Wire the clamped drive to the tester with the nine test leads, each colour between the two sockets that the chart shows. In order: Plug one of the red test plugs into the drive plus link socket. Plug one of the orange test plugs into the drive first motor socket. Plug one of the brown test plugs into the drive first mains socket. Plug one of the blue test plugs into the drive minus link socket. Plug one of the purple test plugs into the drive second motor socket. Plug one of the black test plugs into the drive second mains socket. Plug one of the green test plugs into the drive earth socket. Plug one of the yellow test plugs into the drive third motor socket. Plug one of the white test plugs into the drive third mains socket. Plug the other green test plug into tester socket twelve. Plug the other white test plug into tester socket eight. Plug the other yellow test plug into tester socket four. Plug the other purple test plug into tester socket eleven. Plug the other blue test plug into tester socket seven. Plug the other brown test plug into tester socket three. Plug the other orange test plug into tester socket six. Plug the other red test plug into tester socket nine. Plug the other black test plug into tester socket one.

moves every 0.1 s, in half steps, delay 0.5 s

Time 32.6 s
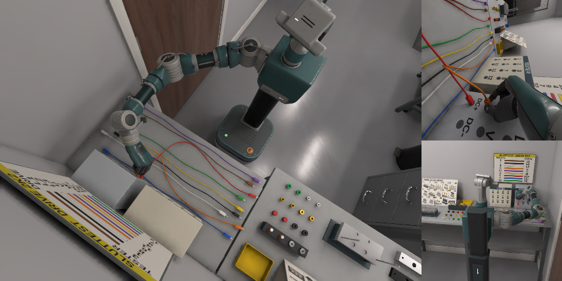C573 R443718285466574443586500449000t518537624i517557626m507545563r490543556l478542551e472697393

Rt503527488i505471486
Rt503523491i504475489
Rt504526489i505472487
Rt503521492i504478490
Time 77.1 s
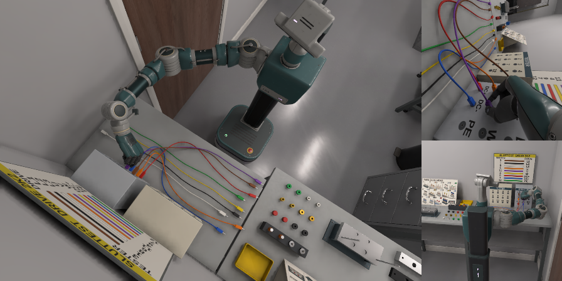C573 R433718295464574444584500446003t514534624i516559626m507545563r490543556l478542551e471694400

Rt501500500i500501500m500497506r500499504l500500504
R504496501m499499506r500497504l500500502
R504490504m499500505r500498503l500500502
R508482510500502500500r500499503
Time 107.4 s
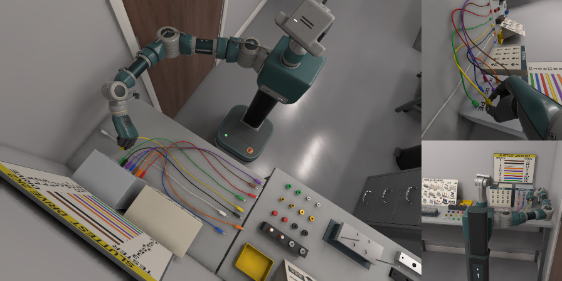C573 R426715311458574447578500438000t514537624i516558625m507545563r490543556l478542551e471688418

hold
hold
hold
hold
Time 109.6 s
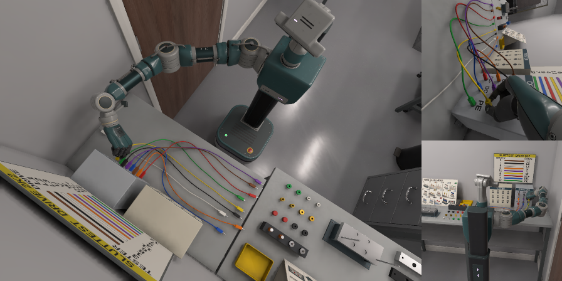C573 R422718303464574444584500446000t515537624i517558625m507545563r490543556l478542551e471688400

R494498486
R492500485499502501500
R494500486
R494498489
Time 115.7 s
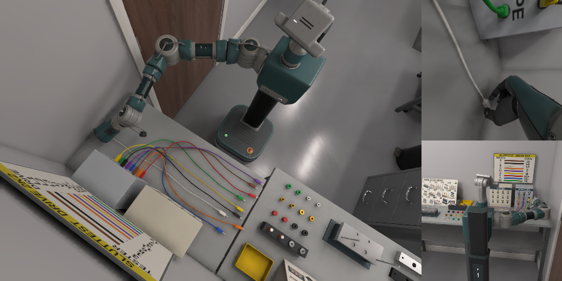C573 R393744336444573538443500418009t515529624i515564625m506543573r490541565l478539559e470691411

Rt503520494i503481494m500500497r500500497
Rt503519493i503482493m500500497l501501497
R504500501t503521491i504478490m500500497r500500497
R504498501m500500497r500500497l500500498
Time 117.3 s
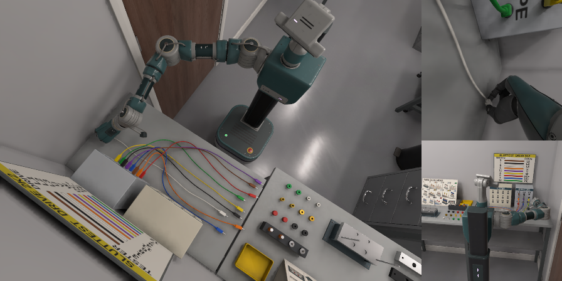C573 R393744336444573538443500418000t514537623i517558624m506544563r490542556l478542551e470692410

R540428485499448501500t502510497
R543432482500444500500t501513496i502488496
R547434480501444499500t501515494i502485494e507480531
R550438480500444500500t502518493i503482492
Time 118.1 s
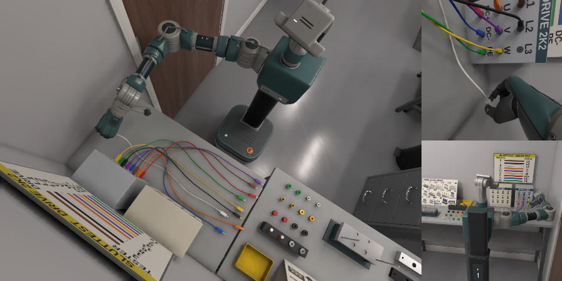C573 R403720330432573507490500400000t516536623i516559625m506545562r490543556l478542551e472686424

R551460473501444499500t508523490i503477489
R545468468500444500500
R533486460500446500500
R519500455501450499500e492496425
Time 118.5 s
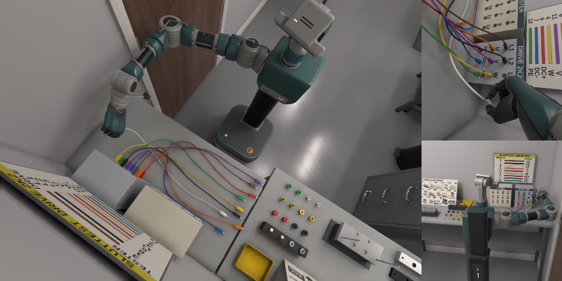C573 R414708324435573479531501405000t513538623i520558624m506545562r490543556l478542551e473683428

R508514456501460499500
R498518460500472500500t502521492i504481492
R496516475500484500500t501513496i502488496
R498508487t500509497i500491497
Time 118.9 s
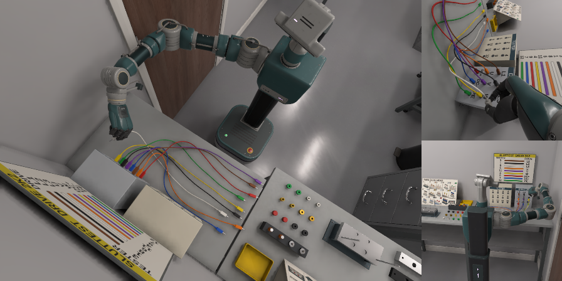C573 R424700317449573455566501425000t516537623i516558624m506545562r490543556l478542551e472683423

R501502496t502509497
hold
R503498500
hold
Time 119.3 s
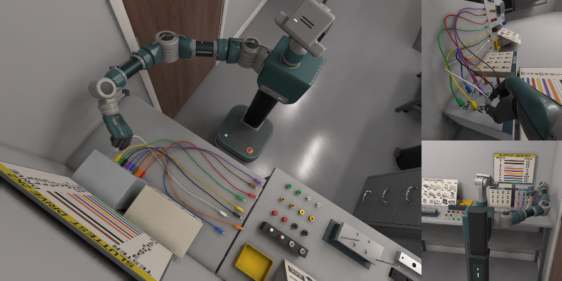C573 R425704307463574444584500445000t516537623i520558624m506545562r490543556l478542551e470682408

hold
hold
hold
hold
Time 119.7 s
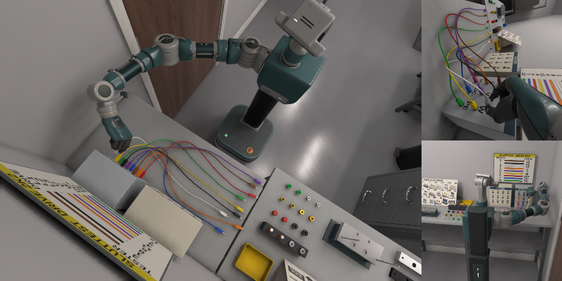C573 R424705306464574444584500446001t516536623i516559625m506545562r490543556l478542551e470683405

hold
R501498499
R498496496
R497496492t500510497
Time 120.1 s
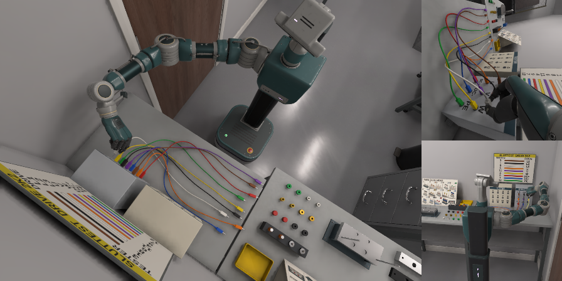C573 R424705306464574444584500446001t516536623i516559625m506545562r490543556l478542551e471683405

R497496489
R497496489
R497496489
R498496493499500501500
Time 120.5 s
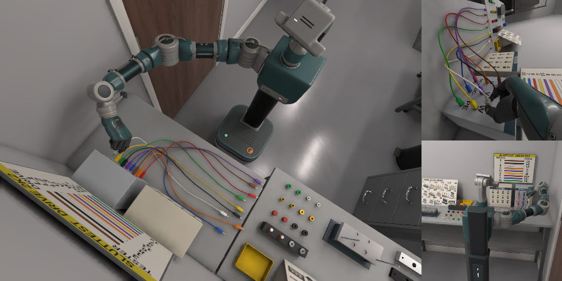C573 R424705305464574444584500446001t516536623i516559625m506545562r490543556l478542551e471683405

R500498494t501513496i502487496
Rt501515494i503485494
Rt501518493i503482493
R501500499t501520492i503479491
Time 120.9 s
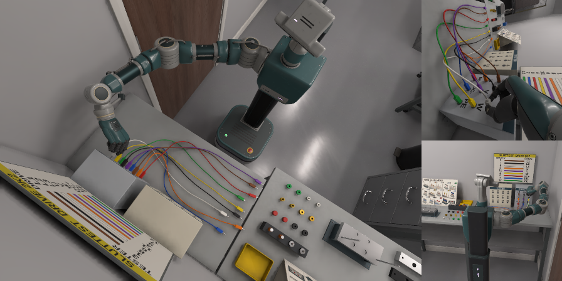C573 R422704303464574444584500446001t516536624i516559625m506545562r490543556l478542551e471682401

Rt501522490i503477489
Rt502524490i504476489
Rt502525488i504474487
R501498499t503526487i504473486
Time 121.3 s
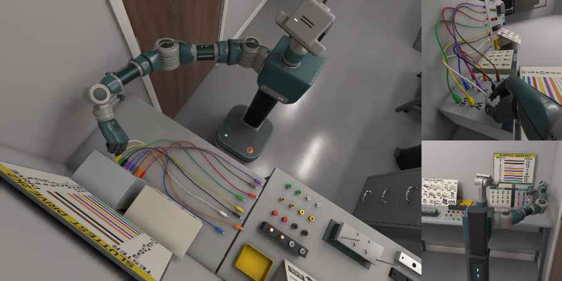C573 R422704302463574443584500446000t516537623i517558625m506545562r490543556l478542551e471682399

R500498497t503527487
R498498493
R495500490
R494500486
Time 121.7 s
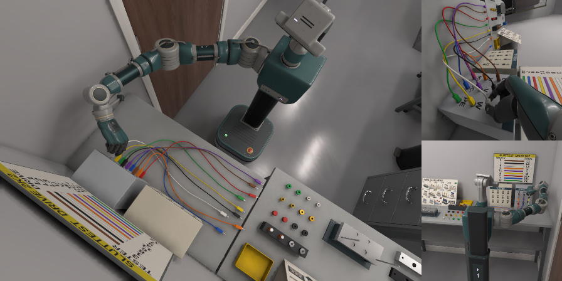C573 R422704302463574443584500446000t516537623i517558625m506545562r490543556l478542551e471682399

R492500485
R492500485
R494500486
R492498488t500527488
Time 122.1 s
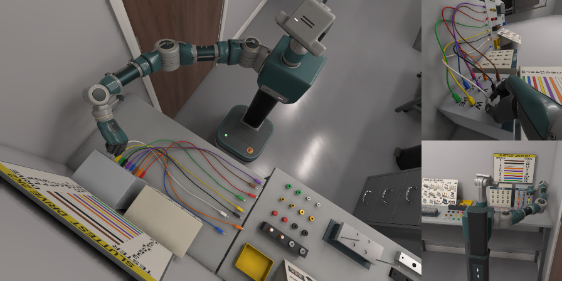C573 R421704302464574443584500446000t516537623i516558624m506545562r490543556l478542551e471682397

hold
R494500489t501527488
hold
R500500494
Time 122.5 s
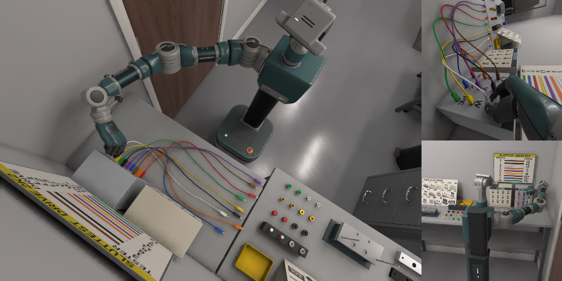C573 R420704301464574443584500446000t518537623i516558624m506545562r490543556l478542551e472681394

R503500500
R507500504
R507500507
R509500505
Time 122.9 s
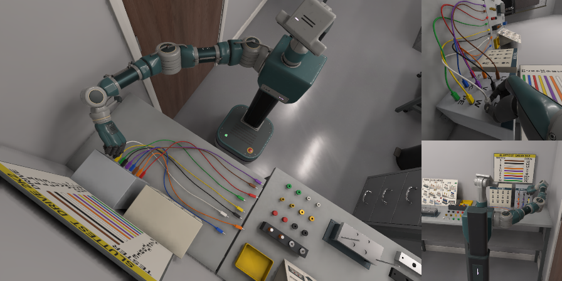C573 R420704300464574444584500446000t519538623i516559624m506545562r490543556l478542551e472681392

hold
Rt502525489i505476489
Rt502528487i505473487
Rt502521491i504479491
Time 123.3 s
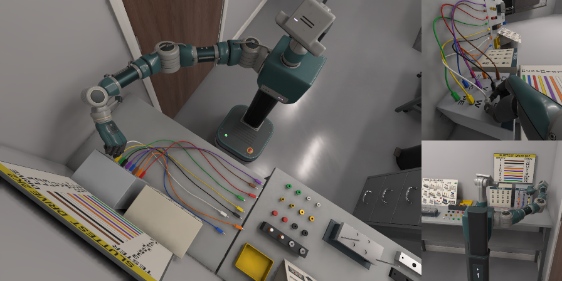C573 R420704301463574443584500446000t518537623i516558624m506545562r490543556l478542551e472682395

Rt500507498i501493498
Rt500499500i500500499
Rt500499500i500501500
Rt500499500i500501500
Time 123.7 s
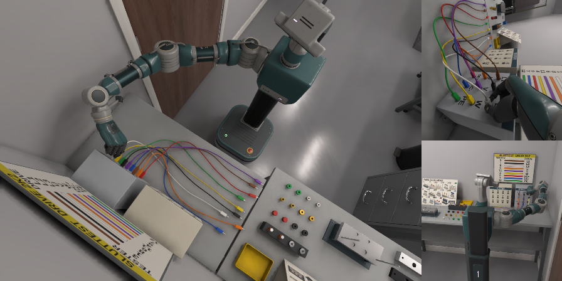C573 R421704301463574443584500446000t517537623i516558624m506545562r490543556l478542551e471682397

Rt501499500i500502500
hold
hold
R504496501t499497500m500499503r500499502l500499502
R504492504t498496500m500499504r500499504l500499503
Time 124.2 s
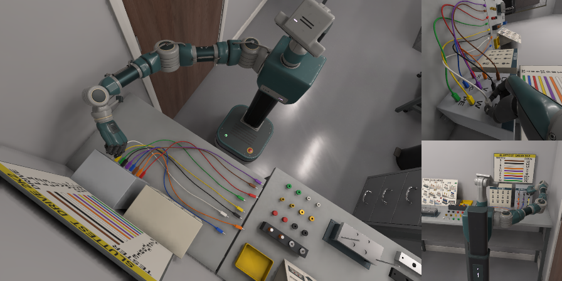C573 R421704301463574443584500446003t517535624i516560625m506545562r490543556l478542551e471682397

R509486508i499501501m500499508r500497505l501498506
R518476516m500500505r500499506l501499504
R528468523i500501500m500500503l500500503e499490537
R543468533m500500502r500501503l500500502e496490553
R560472541m500500502r500500502e500498572
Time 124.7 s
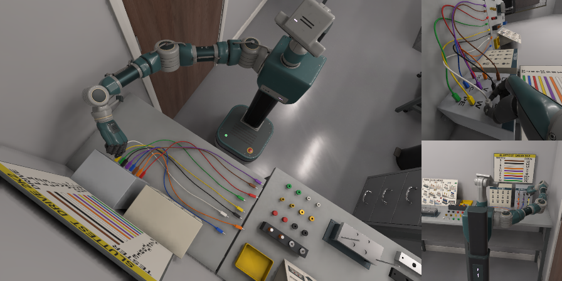C573 R421704301463574443584500446005t517533624i516562625m506545563r490543556l478542551e471682397

R572478546m500500502
R576482547m500500502r500499501l501500501
R573484544m500500502
R566486540m500500502r500500501
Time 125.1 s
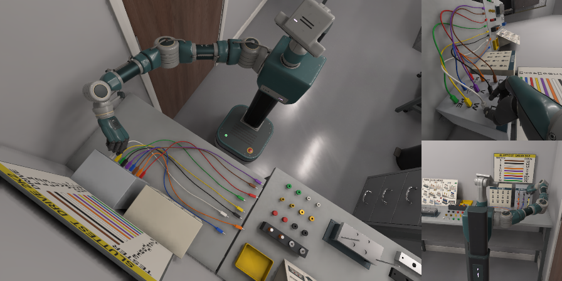C573 R424700304463574443584500446009t516530624i515564625m506544569r490541563l478540557e471681402

R550490528l500499501
R532494518
R516496509
R507498504
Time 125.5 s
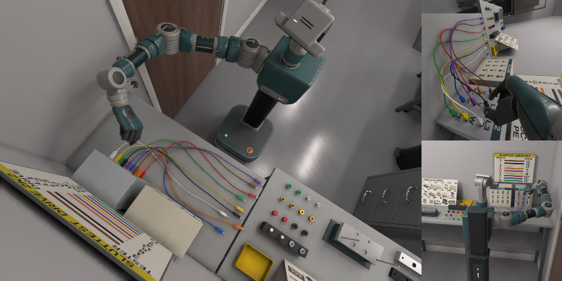C573 R437695313463573443584501446009t516530624i516564625m506543572r490540565l478540558e471681419

hold
hold
R516498506
R533498511
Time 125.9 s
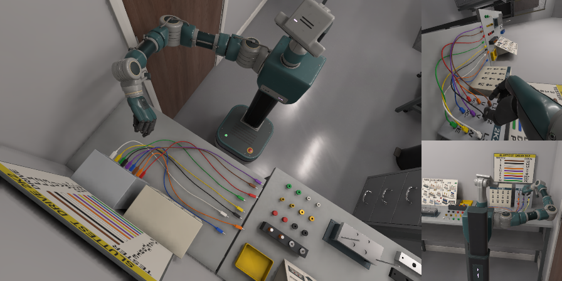C573 R448693319463573443584500446009t516530624i516564625m506543574r490540566l479539560e473682428

R555498520
R571498526
R581498530
R578500527
R562500521
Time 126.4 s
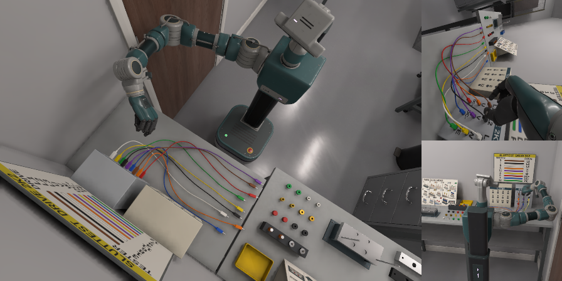C573 R449693320463574443584500446009t516530624i516564625m506543574r490540566l479539560e473682429

R542500513
R522500506
R509500502
hold
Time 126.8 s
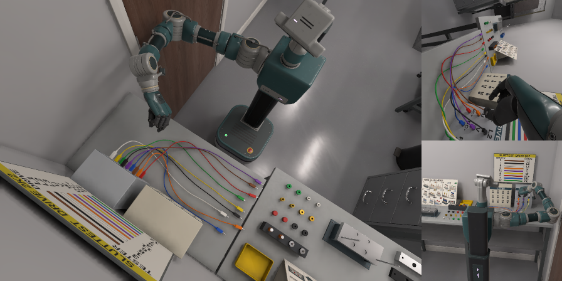C573 R463692325463573443584500446009t516530624i516564625m506543574r490540566l479539560e475683437

hold
hold
hold
R500500497500502500500
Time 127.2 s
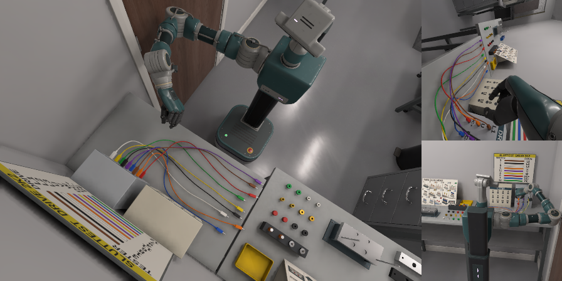C573 R472692328463573443584500446009t516530624i516564625m506543574r490540566l479539560e477684441

R497502495499506501500
R495504490499508504500
R495504488497510506500
R493504483495512506500e503494503
R490504481493512507500
R490502478492514509500
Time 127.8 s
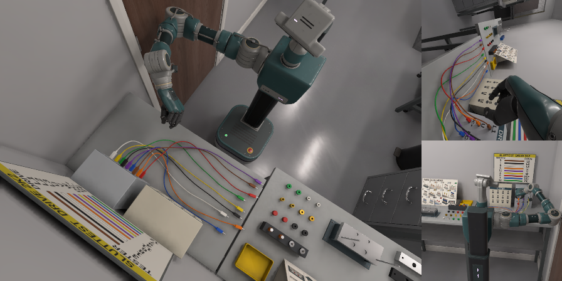C573 R471693328463573443584500445009t516530624i516564625m506543574r490540566l479539560e477684441

R491504474489514509500
R493500472485514511500
R496498469484512512500
R500494467481510512500
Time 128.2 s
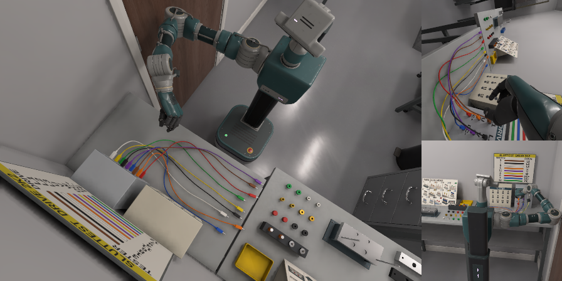C573 R469694325455570445579501439009t516530624i516564625m506543574r490540566l479539560e477683441

R507490466478508513500
R514486464474504514500
R521480462474498517500e498496493
R529476462473494518500e497496489
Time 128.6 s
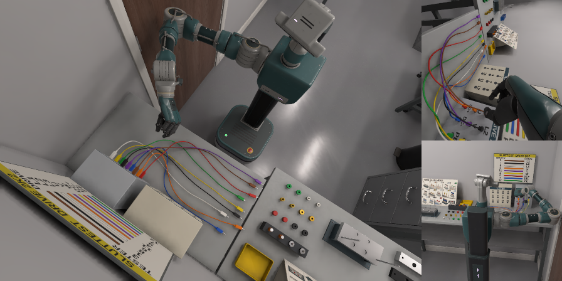C573 R466694319445562444572501431009t516530624i516564625m506543574r490540566l479539560e476683439

R540470461471488523500e495500488
R550468462472482528500e495500485
R559460461469476534500e495498479
R566458462471472541500e494494473
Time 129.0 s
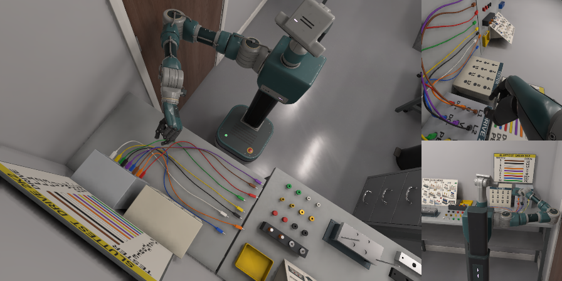C573 R467691311437546438569496428009t516530624i516564625m506543574r490540566l479539560e475684437

R572458462472470550500e491496474
R580456465470468557500e491496468
R585458469471468565500e492498461
R589460473470468572500e493494456
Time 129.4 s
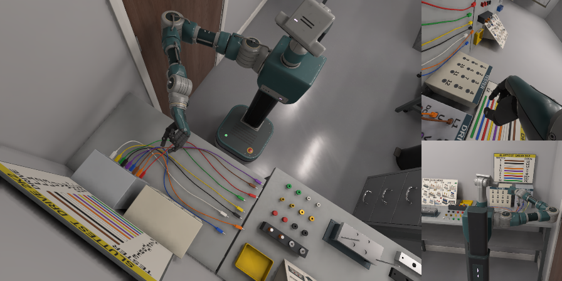C573 R475684302438520424577496436009t516530624i516564625m506543574r490540566l479539560e474683434

R592466475467468575500e493492456
R597476479467468578500e495496452
R598488483468468581500e496498451
R606498487467466588500
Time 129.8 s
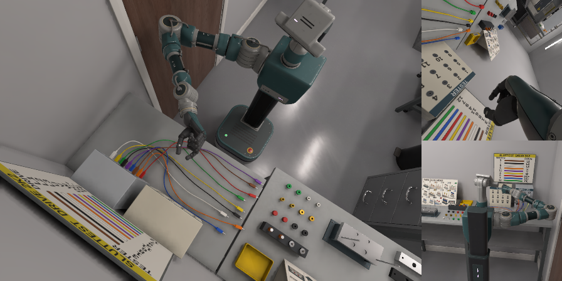C573 R491673293457482411587517454009t516530624i516564625m506543574r490540566l479539560e472682427

R603510490466468585500
R593522495468468581500e501500448
R585534498469468580500e502506450
R575544497470470578500e503504452
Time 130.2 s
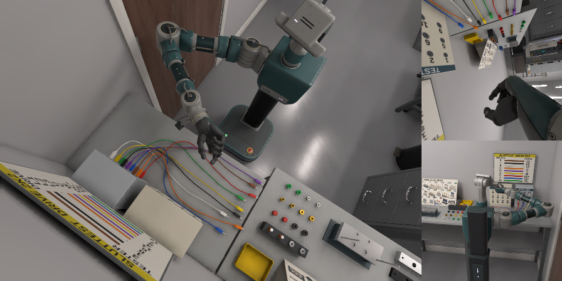C573 R512666288497449414577554466009t516530624i516564625m506543574r490540566l479539560e471680417

R568552496470472578500e506498452
R558556493472474577500e506496454
R546558490473476575500e508496456
R535558488476478572500e509496457
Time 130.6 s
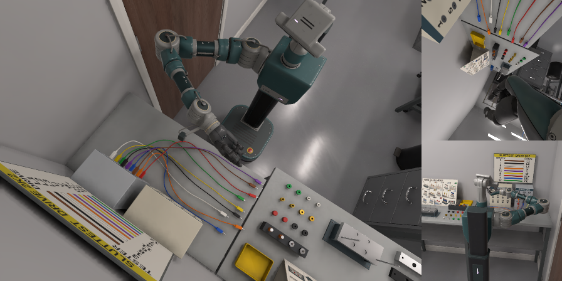C573 R535669286552446434541584464009t516530624i516564625m506543574r490540566l479539560e471679406

R525556485477480571500e510502456
R516552482477480568500e511502458
R507550480478482564500e511498464
R502544477481486561500e512500463
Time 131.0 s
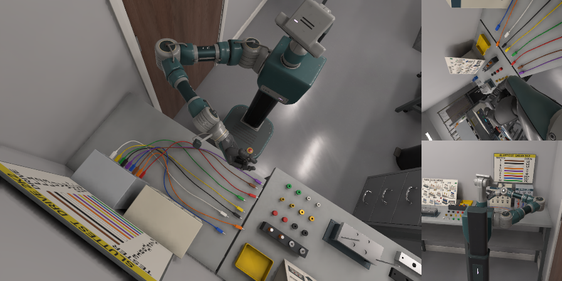C573 R549682286587475457499586449009t516530624i516564625m506543574r490540566l479539560e472678395

R499536475480488558500e511498467
R494530473482490553500e511498470
R491526474483492549500e511498472
R491518474484492545500e511502472
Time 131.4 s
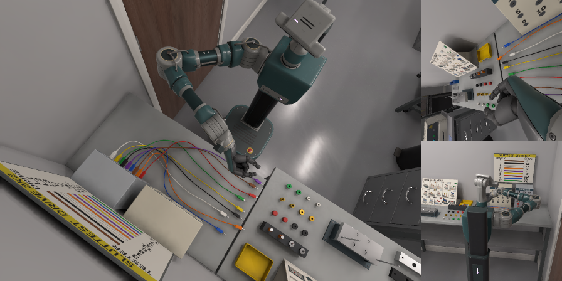C573 R554695283595517473469567433009t516530624i516564625m506543574r490540566l479539560e474678385

R490514475487494542500e511504472
R489510477488496537500e510504477
R490506478486498533500e510502480
R493504481487498529500e508498485
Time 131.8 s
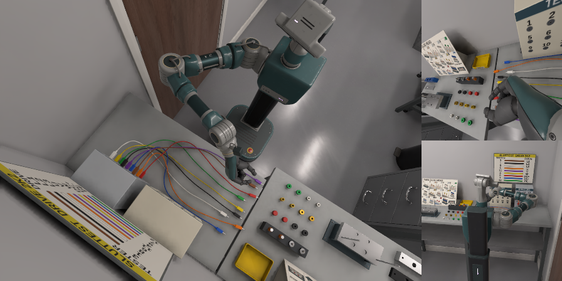C573 R552705278583551477453541422009t516530624i516564625m506543574r490540566l479539560e477678378

R493500483491498525500e508498485
R494500486494498519500e506504487
R498500490495500514500
R500500494495500512500
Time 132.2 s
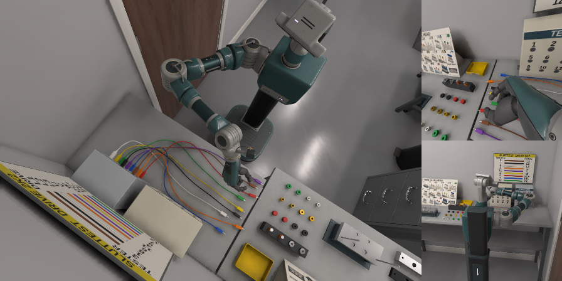C573 R548708272565571474448518417009t516530624i516564625m506543574r490540566l479539560e479678372

R500498497
hold
hold
hold
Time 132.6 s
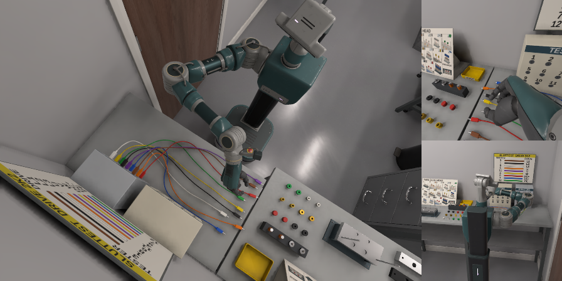C573 R546709268553579470447504415009t516530624i516564625m506543574r490540566l479539560e481678369

hold
hold
R504500501
hold
hold
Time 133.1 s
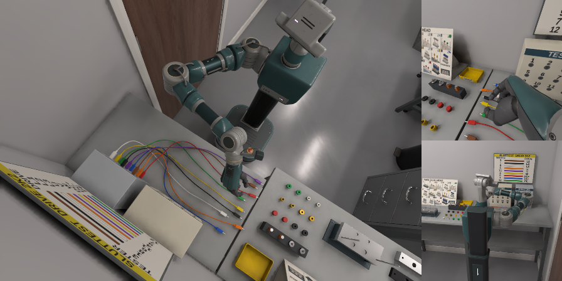C573 R545709268550581469447500415009t516530624i516564625m506543574r490540566l479539560e481678368

R503518500
R503538500
R501566501
R501586501
R503592503
R504580501
R504558501
R503538500
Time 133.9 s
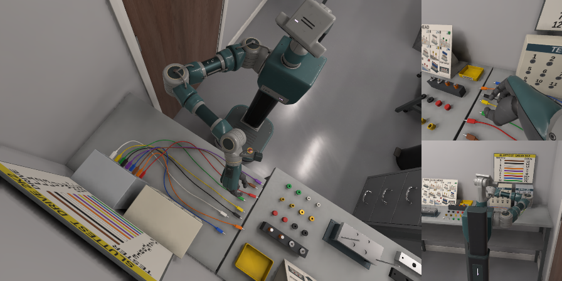C573 R545714267550581469447500415009t516530624i516564625m506543574r490540566l479539560e481680368

hold
R501504501
hold
hold
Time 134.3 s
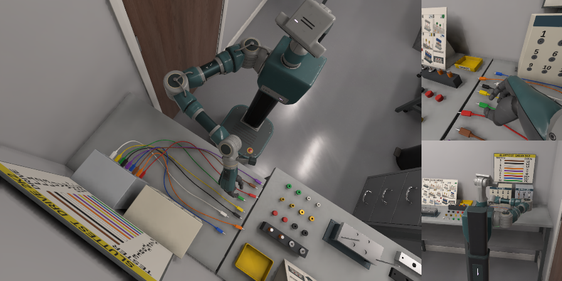C573 R545733268550581469447500415009t516530624i516564625m506543574r490540566l479539560e481690368

R505504494
R508508488
R513514482
R517518478500498500500
R516522479
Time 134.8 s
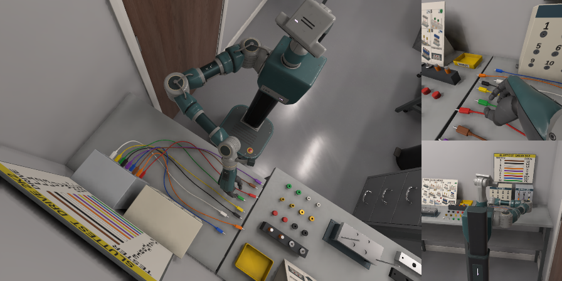C573 R545736268550581469447500415009t516530624i516564625m506543574r490540566l479539560e481694368

R512522484
R508520491
R505518497
R503512500
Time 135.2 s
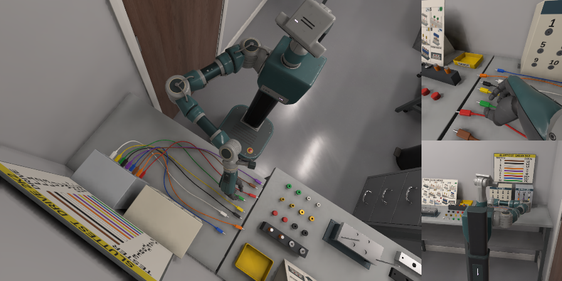C573 R547739265550581469448500415009t516530624i516564625m506543574r490540566l479539560e482695366

R501508501
hold
Rt499499501
Rt499505499i500495499r500500499l500500499
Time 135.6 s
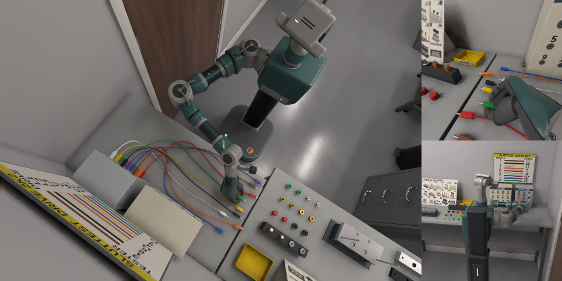C573 R549743262551581470448500414009t516530624i516564625m506543574r490540566l479539560e485698363

Rt500513496i501487496m500500497r500500497l501500497
Rt501514496i502487496
R503498500t502517494i503484494m500500497r500500497l501501497
Rt500509497i501491497m500500497r500500497l501500497
Rt500507498i501494498m500500497r500500497l500500498
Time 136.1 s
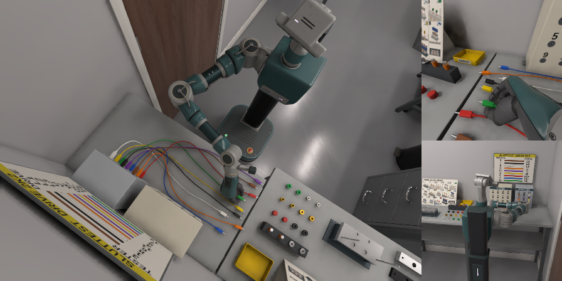C573 R549745262550581470448500414009t516530624i516564625m506543574r490540566l479539560e485699363

R503498500m500500497r500500497l500500498
Rt500508498i501492498m500500497r500500497l500500498
Rt501508498m500500497l500501498
Rm500500497r499501498l500501498
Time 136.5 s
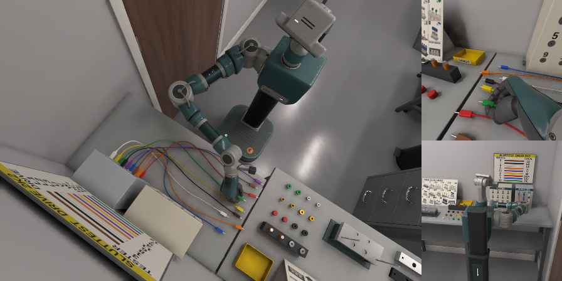C573 R548745262550581470448500415000t516536623i516558624m507543571r490540563l479539557e485699363

Rt501509497i501490497
Rt501510497m500501498r500501499l500501499
R501498501
R501492501i502490497r500501499l500501499
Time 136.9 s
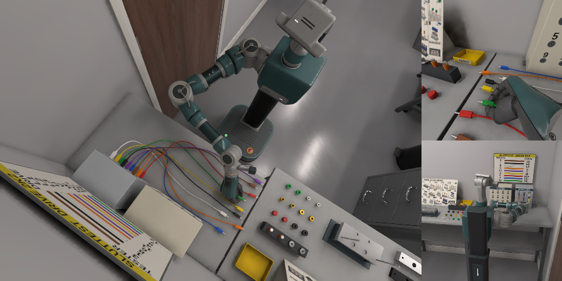C573 R549745262550581470448500415000t516536623i516559624m507544567r491540559l479539554e485699363

R499482501
R488470505500508500500
R475460510500520500500r500501499
R456460517501532499500
